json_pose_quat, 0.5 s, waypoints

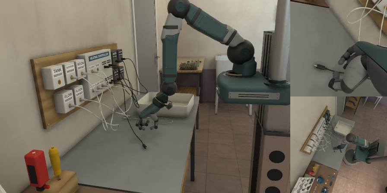R 477 135 81, -1 0 -100, 96 28 -1, 12, tips 17 28 106, 17 66 108, 6 43 74. Base. Camera 173 1136 566, 28 -92 -28, -96 -28 -5
{"arm": {"position": [0.477, 0.135, 0.081], "rotation": [0.002, -0.602, -0.799, 0.003], "gripper": 0.012, "thumb": [0.017, 0.028, 0.106], "index": [0.017, 0.066, 0.108], "middle": [0.006, 0.043, 0.074]}, "base": [0.000, 0.000, 0.000]}

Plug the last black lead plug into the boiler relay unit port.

{"arm": {"position": [0.494, 0.156, 0.008], "rotation": [-0.066, -0.496, -0.865, 0.037], "index": [0.017, 0.067, 0.108], "middle": [0.006, 0.044, 0.074]}}
